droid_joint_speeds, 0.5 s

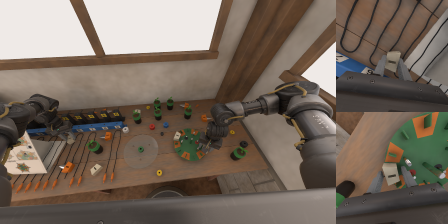R joints 81 35 -116 121 -66 -22 20, 383 -239 875, 0 0 -100, 46 89 0, 50. L joints 78 43 -130 34 -63 36 -69, 493 613 857, -17 -7 -98, -37 93 0, 31. Torso joints 832. Base. Head -3 50. Camera 127 -4 1523, 64 -3 -77, -5 -100 0

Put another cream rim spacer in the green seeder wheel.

[0.18, 0.09, 0.07, 0.02, -0.08, 0.21, -0.16, 0.55, 0.31, 0.17, 0.08, 0.34, -0.25, -0.20, 0.00, 1.00, 0.000, 0.000, 0.000, 0.000, 0.00, 0.00]
